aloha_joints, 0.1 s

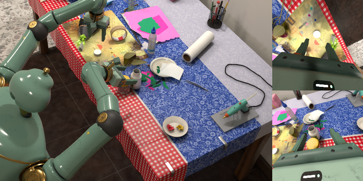R joints 153 2 -104 91 -145 89 -112, 715 63 892, 86 4 -50, 6 -100 1, 80. L joints 142 38 -89 52 153 -146 115, 712 366 874, -1 0 -100, -65 76 0, 58. Torso joints 8. Camera 90 -917 2128, 37 54 -75, 86 -50 6
[2.474, 0.659, -1.545, 0.913, 2.678, -2.549, 2.005, 0.52, 2.673, 0.035, -1.824, 1.597, -2.530, 1.548, -1.947, 0.73, 0.008]

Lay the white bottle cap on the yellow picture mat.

[2.493, 0.641, -1.560, 0.879, 2.702, -2.571, 2.007, 0.52, 2.673, 0.035, -1.824, 1.597, -2.530, 1.547, -1.948, 0.73, 0.008]
